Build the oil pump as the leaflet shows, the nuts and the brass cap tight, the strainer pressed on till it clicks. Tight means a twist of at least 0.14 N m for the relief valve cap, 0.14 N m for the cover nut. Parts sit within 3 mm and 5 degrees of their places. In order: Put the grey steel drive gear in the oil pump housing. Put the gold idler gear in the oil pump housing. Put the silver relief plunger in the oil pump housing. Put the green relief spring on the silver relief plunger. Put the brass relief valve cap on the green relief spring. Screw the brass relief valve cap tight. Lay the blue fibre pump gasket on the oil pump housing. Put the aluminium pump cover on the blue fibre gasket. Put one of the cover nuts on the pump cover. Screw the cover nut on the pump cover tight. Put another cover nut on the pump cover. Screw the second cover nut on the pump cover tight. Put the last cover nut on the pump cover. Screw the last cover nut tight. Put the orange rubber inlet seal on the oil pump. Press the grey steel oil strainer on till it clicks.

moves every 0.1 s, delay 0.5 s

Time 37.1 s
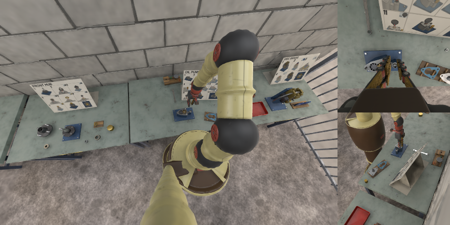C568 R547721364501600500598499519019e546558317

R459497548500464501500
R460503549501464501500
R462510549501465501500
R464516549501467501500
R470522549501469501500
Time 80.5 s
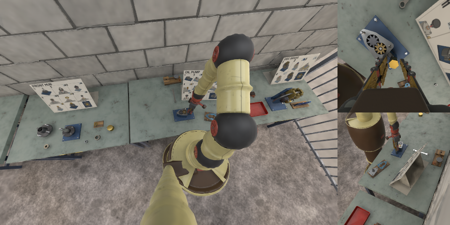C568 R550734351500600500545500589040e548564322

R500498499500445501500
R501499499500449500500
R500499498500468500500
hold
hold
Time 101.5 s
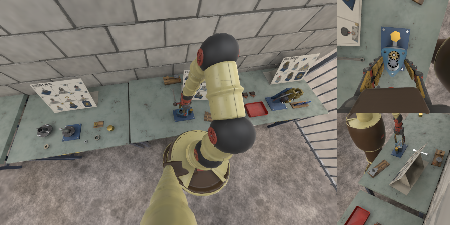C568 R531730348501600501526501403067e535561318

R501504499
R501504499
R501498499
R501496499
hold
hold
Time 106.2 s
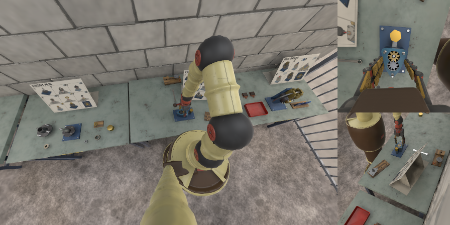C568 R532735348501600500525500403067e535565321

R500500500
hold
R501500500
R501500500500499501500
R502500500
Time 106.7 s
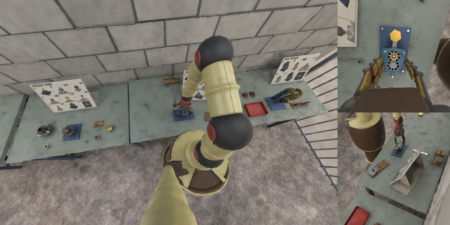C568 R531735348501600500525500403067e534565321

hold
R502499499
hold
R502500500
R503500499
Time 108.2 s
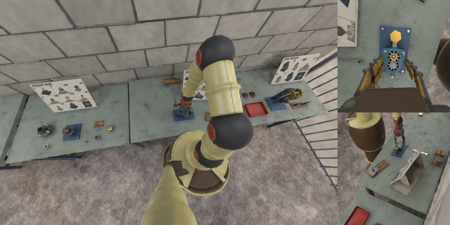C568 R532735348500600500526500403067e536565321

R501500499
R501500499500499500500
R501500499
hold
R501500499
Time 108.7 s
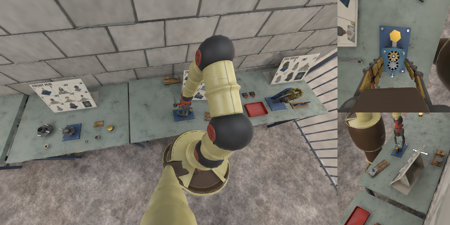C568 R531734348501600500526500403067e535564321

hold
R501500498
hold
hold
hold
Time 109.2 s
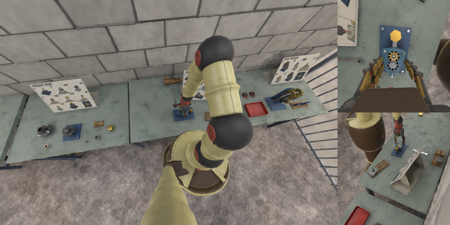C568 R531735348501600500527500404067e535565321

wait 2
R501500497
R501500496
R500500496
R500500495499499501500
R499500494
R500501495499499500500
R500501497500500499500
R501501498
R501501498500500500500
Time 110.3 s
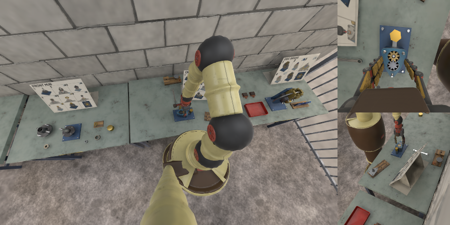C568 R531735347501600501526501404067e534565320

R501501498501501500500
R502500498501501499500
R502500499
hold
R501500498
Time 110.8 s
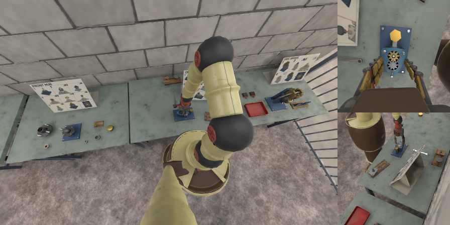C568 R531735348501600502527501404067e534565320

R499498498
R498497498
R498497498
R498499497500500500500
hold
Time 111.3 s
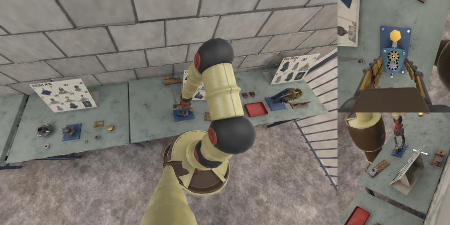C568 R532735348503600503526502403067e534565319

R499501498
hold
R500501498
R500500498500499501500
R501500499
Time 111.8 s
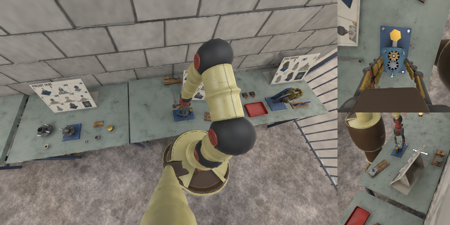C568 R530735347503600503527502404066e533565317

R501500499500499500500
R502500500
hold
R502500500501500501500
hold
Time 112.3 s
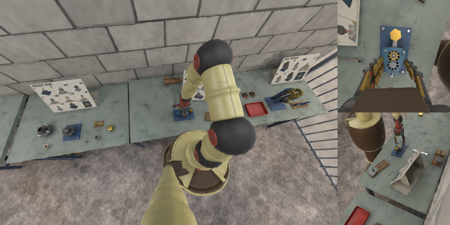C568 R531735347503600503527502404066e533565318

R501500501
hold
R501499502
R501499503
R501499504
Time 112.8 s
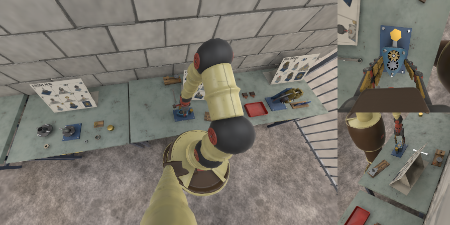C568 R531735348503600502528502404066e534565319

R501499505
R501499505501500500500
R501497504501501500500
R500496502
R500497500
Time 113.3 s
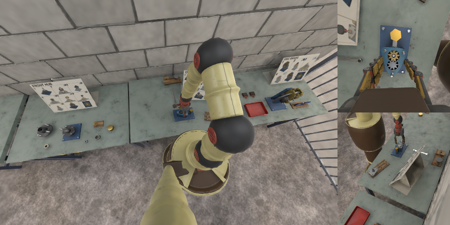C568 R531735348503600502527501404066e534565320

R500498499
R500499499501499501500
R500500500501498500500
R501500500
hold
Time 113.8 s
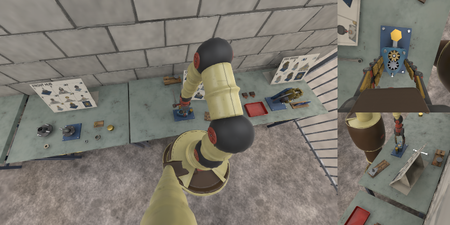C568 R531735348503600502527501404066e534565319

R501500500500500501504
hold
R502500499501501500500
hold
R501500499
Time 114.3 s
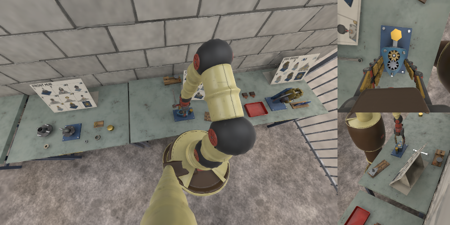C568 R531735348503600503528502404066e533565318

R502500500
R503500500500500501500
R504500499
hold
R504500500
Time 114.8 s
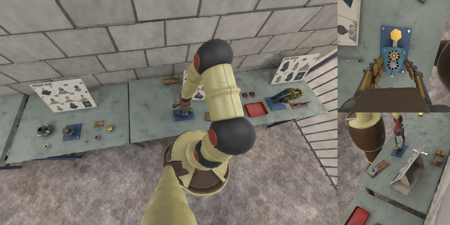C568 R531735348503600503527502404066e534565318

R503500500
hold
R501499499
R500499499
R500500499
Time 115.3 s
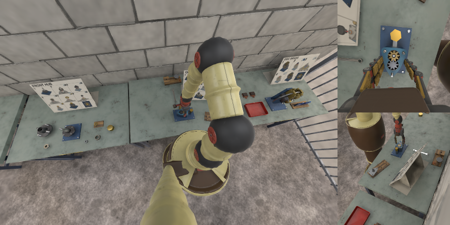C568 R532735348502600503527502404066e534565319

R499500499500499500500
hold
R501499499501499500500
R502499499
R502500499
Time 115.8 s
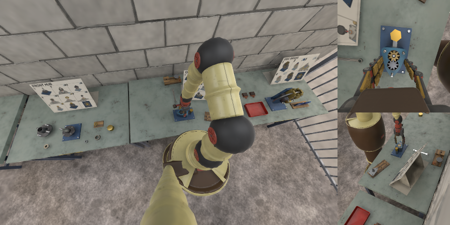C568 R531735348503600503527502404066e534565319

hold
R501501499500501500500
hold
R501501499501501501500
R501500499
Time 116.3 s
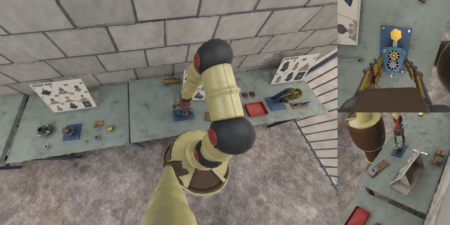C568 R531735347503600503528502404066e534565318

hold
R501500499
hold
hold
R502500498
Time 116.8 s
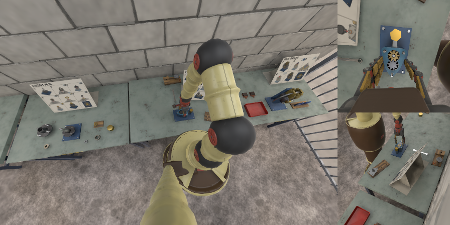C568 R531735348503600503527502404066e533565319

hold
R502500497500500500500
R502500496
R502500495
R503500494
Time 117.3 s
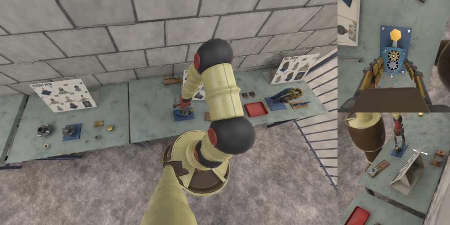C568 R531735348503600503527502404066e534565319

R501500496
R501500497499500500500
R501501497499498500500
hold
R501502498499498500500
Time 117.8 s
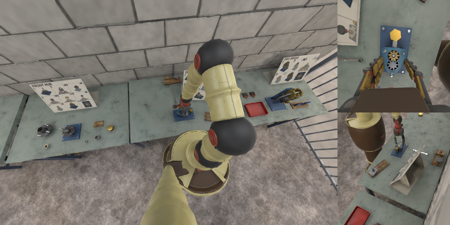C568 R531735347502600504527503404066e534565318

R501501498499499500500
R501501498499500500500
R501501498499502500500
R501501498499504500500
R502500497
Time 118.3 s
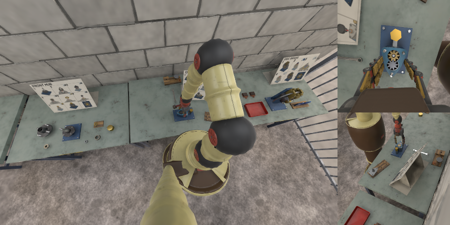C568 R531735347502600504529503404066e534565318

R501500495
R501501493
R501501492
R500500492
R500499493499500500500
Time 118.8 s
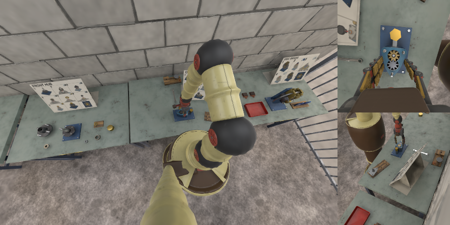C568 R531735348503600504527503404066e534565318

R501498494499499500500
R501497495498498500500
R501497496498498500500
R502499496499498500500
R502501496
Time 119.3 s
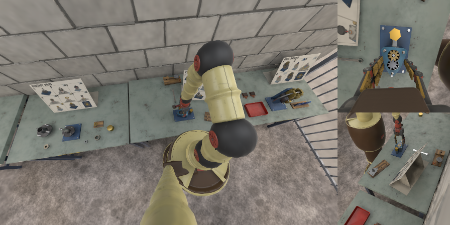C568 R530735347503600504526503404065e533565316

R502502496499500500504
hold
R502501497
R501500498
hold
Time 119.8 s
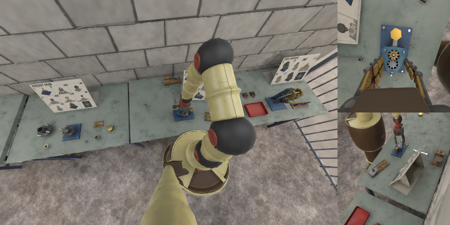C568 R531735347502600504529503404065e534564317

R501500499499499499500
R501501500
R501500500500499500500
hold
R501500500500500501500
R500500500
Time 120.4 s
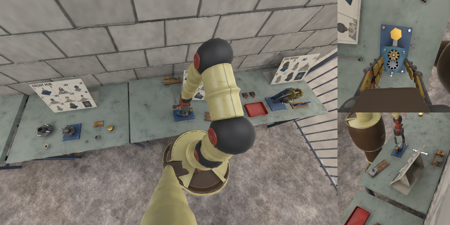C568 R530735347502600503529503404065e534565318

hold
R499500500
R498500501
R498500502
R498499503
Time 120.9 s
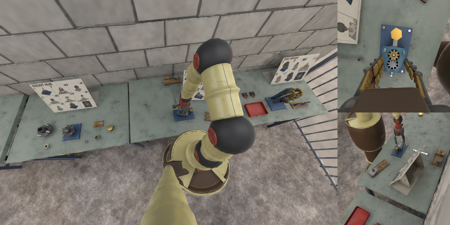C568 R530735347503600503530502405065e533565319

hold
R499497502
R500496501
R500496500501501500500
R500497500
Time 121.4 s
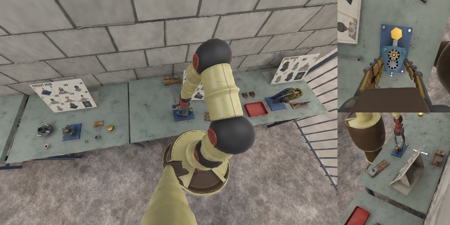C568 R530735348503600503530502405065e532565319

hold
hold
R500498500501500501515
hold
hold
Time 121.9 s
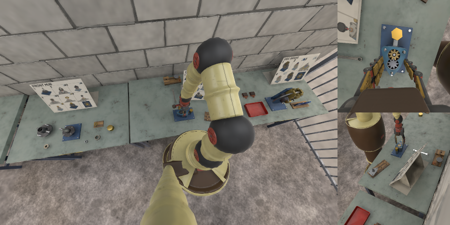C568 R530734347503600502530501404064e533565318

R500498500500500500500
hold
hold
hold
hold
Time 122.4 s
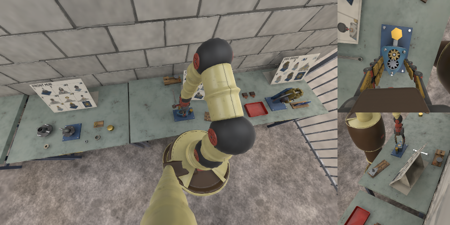C568 R530734347503600503529502404064e533565318

hold
hold
R501493499
R502486499
R507481499500502500500
R515478497500504500500
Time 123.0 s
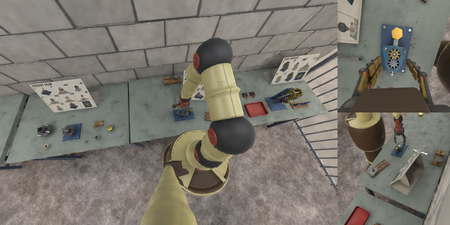C568 R530734348503600503529502404080e533564318

R526472497500506500500
R535467495500508500500
R543464495500510500500
R549464494500511500460
R553469493499511500460
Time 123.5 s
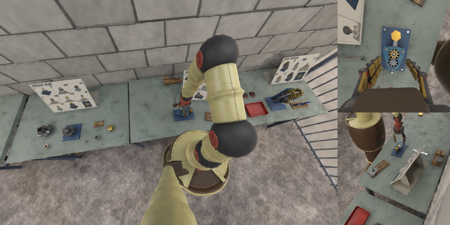C568 R532728347503600503528502404080e534560315

R555475493499511500460
R558484494499511500500
R560493493498510500460
R560505493498509500460
R558515493498508500466
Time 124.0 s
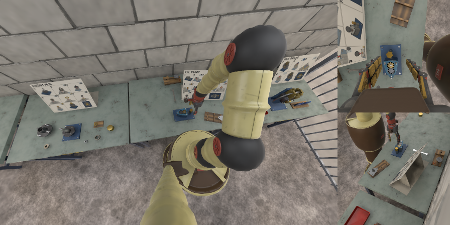C568 R553711345502600504511504401080e547547302

R555524492499506499500
R553530493499504499500
R550534493499503499500
R548536493499503499500
R548535493500503498500
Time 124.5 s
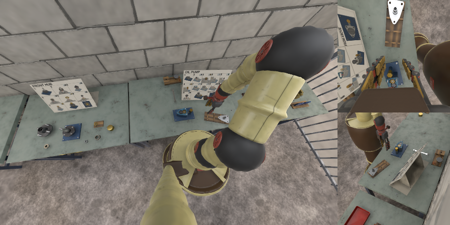C568 R583707342499600502492502400051e562545297

R548532493500503498500
R545525493500503498500
R540517494500502498500
R529509496500502498500
R517504497
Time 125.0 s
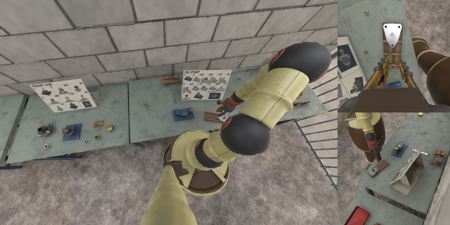C568 R611725338498600500485500401030e583558305

R507501498
hold
hold
hold
hold
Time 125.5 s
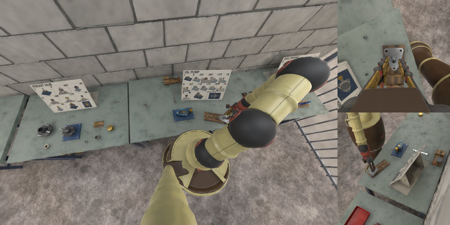C568 R631736336499600500480500402030e599571306

hold
R498498498
hold
R498498499
hold
hold
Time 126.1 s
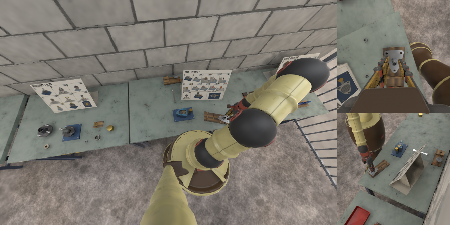C568 R632736335500600500480500402030e601572306

hold
R495500499
R491503500501501500500
R491508500
R494512500
R497512499
R498510499
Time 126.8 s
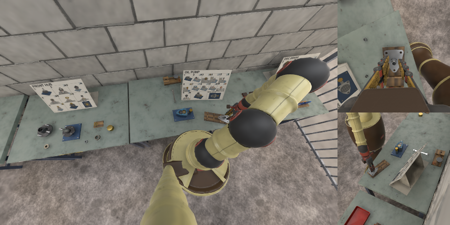C568 R632736335500600500480500402030e600571306

hold
R499500498
hold
R499499498500500500479
hold
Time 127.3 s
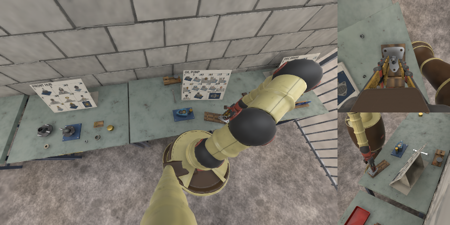C568 R629741336500600500480500402030e601575309

hold
R499498499
hold
hold
hold
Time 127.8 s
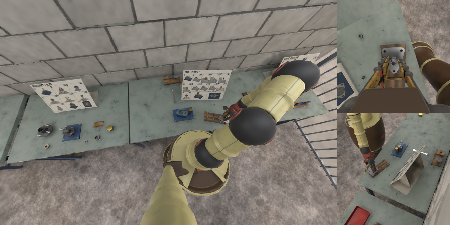C568 R629743336500600501480500402030e602576309

hold
hold
hold
hold
hold
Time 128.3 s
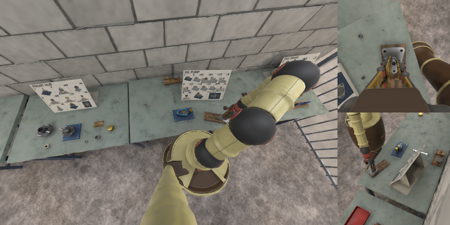C568 R629743336500600500480500402017e601576309

R499492499
R498484499
R493474500500501500500
R484466501500502500500
R468462503
R455463505500499500500
R446468505500497500500
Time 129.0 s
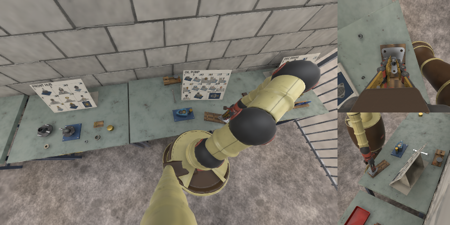C568 R629742335500600500480500402016e601576309

R442474506500496501500
R440479506500494501500
R440482506500493502500
R439485506500492502500
R438488507500491501500
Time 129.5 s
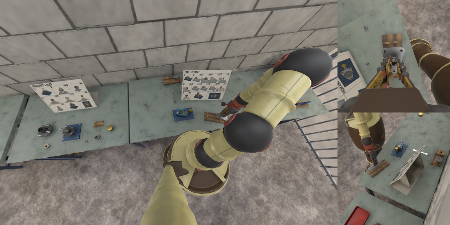C568 R616726337501600501479501402016e587561305

R437490507500491501500
R436493506500490502500
R436496506500490502500
R437499506500490502500
R439503507500491502500
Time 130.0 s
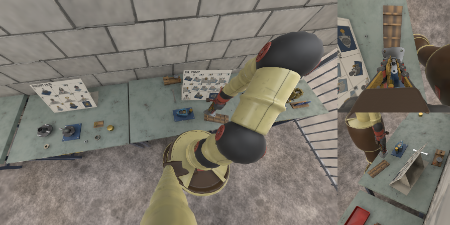C568 R585715341501600500489501401016e566550303

R443508507500492502500
R456514505
R471518502
R487517501501501502500
R497514500501501501500
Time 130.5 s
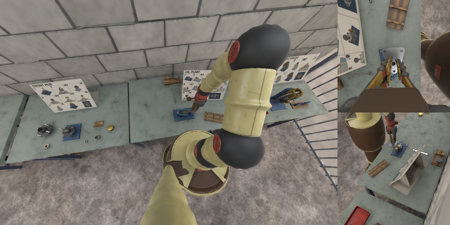C568 R551712345501600500507500400016e548548304

R501507499
R501501499
hold
hold
hold
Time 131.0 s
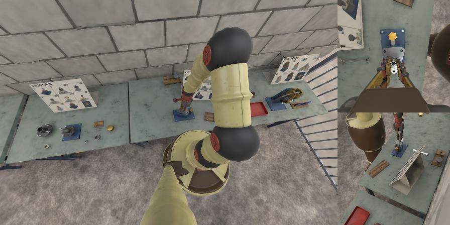C568 R531720348500600500514500401016e537553311

hold
R502499500
hold
R502498499
hold
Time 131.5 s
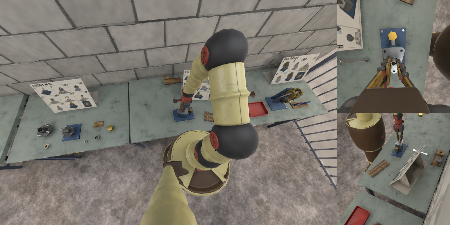C568 R531723348500600501514501401016e536555312

hold
hold
R501500499
R501502499
R501503499
R502502499
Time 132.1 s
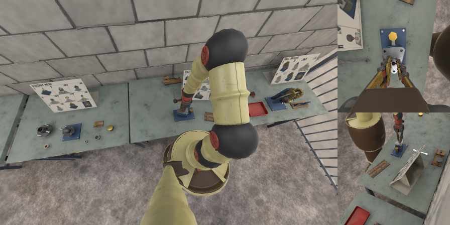C568 R531723348500600500514500401016e536555313

R502503498
R501503498
R501503499
R501503500
R501504500
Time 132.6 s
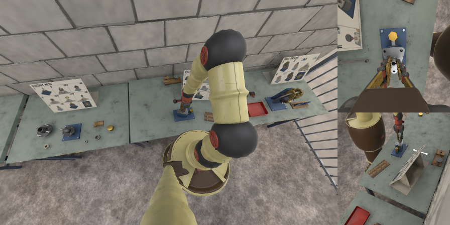C568 R531724348500600500514500401016e536556314

R501503499
R501503499
R501503499
hold
R501499499
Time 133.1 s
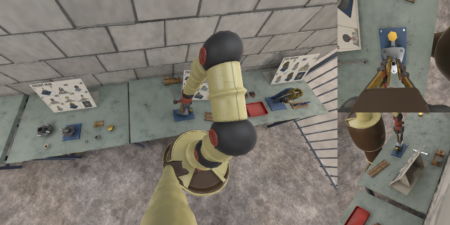C568 R531727348500600500514500401016e536558315

hold
hold
R501499499500500500515
R501499499500500500512
hold
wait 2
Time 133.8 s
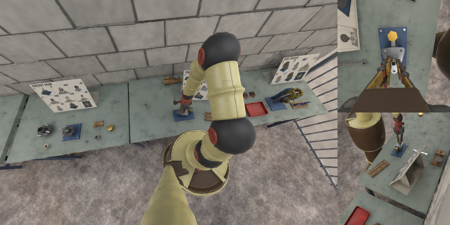C568 R531729348500600500514500401016e535560317

hold
hold
hold
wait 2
R501492499
R502485499
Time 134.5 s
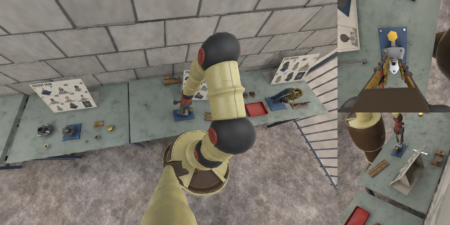C568 R531729348500600500514500401028e536560317

R506479500500501500500
R513478502500502500494
R529481508500506500500
R545487512500511500500
R556494516500513500500
R561501517500514499500
R562506517500514499500
